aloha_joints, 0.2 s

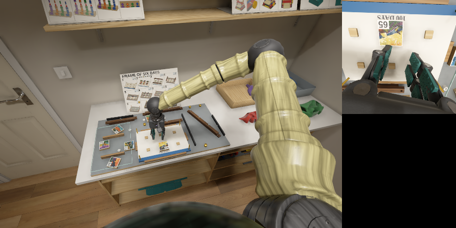R joints 105 42 50 112 89 58 -88, 664 -189 938, 0 0 -100, 43 90 0, 42. Torso joints 798. Base. Head -24 44. Camera 125 -34 1650, 66 -29 -70, -41 -91 0
[1.826, 0.730, 0.866, 1.957, 1.553, 1.006, -1.536, 0.37, 0.798, 0.000, 0.000, 0.000, -0.418, 0.771]

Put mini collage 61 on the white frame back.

[1.809, 0.685, 0.895, 1.858, 1.611, 1.018, -1.358, 0.37, 0.797, 0.000, 0.000, 0.000, -0.416, 0.771]
